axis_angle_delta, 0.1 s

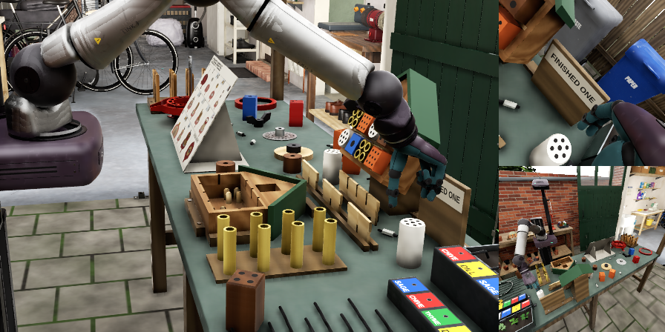R 714 -191 148, -1 0 -100, 96 28 -1, 72, tips 15 4 124, 23 90 125, 7 90 125, -10 40 66, -22 39 60. Base. Camera 158 -1192 561, 23 92 -31, 97 -23 2

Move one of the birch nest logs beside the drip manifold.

position: 1.9 1.2 -1.3; rotation: -0.24 -0.32 0.92 1.1; gripper: 7.2; thumb: 0.0 0.0 0.0; index: 0.0 0.0 0.0; middle: 0.0 0.0 0.0; ring: 0.0 0.0 0.1; little: 0.0 0.0 0.0
base: 0.0 0.0 0.0
